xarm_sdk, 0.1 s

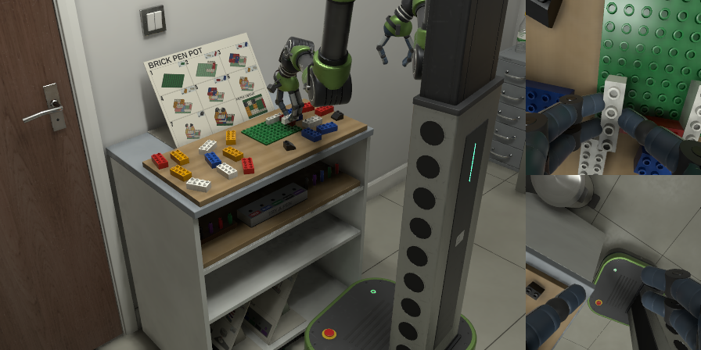R 286 -396 205, 0 0 -100, -87 -50 0, 46, tips 0 -32 145, 12 31 147, -12 31 147. L 469 -59 77, -12 2 -99, 99 -11 -12, 9, tips 0 12 144, 12 -14 146, -12 -15 146. Base. Camera -683 1331 930, 58 -63 -51, -75 -66 -3
right.set_servo_cartesian([286.0, -396.2, 204.6, 179.9, 0.2, -60.0])
right.set_gripper_position(310)
right.move_thumb(0.0, -32.1, 145.3)
right.move_index(11.5, 31.0, 146.6)
right.move_middle(-11.5, 31.0, 146.5)
left.set_servo_cartesian([469.4, -58.6, 76.9, -173.1, -0.4, 83.8])
left.set_gripper_position(61)
left.move_thumb(0.0, 11.7, 143.9)
left.move_index(11.5, -14.1, 146.1)
left.move_middle(-11.5, -14.7, 146.0)
base.move(0.0, 0.0, 0.0)

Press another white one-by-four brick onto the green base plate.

right.set_servo_cartesian([286.4, -396.1, 204.5, 179.8, 0.2, -59.9])
right.set_gripper_position(311)
right.move_thumb(0.0, -32.1, 145.4)
right.move_index(11.5, 31.6, 146.5)
right.move_middle(-11.5, 31.6, 146.5)
left.set_servo_cartesian([469.3, -58.4, 69.2, -173.2, -0.5, 83.8])
left.set_gripper_position(0)
left.move_thumb(0.0, -15.4, 127.9)
left.move_index(11.5, 11.6, 133.3)
left.move_middle(-11.5, 10.1, 134.0)
base.move(-0.1, 0.0, 0.0)
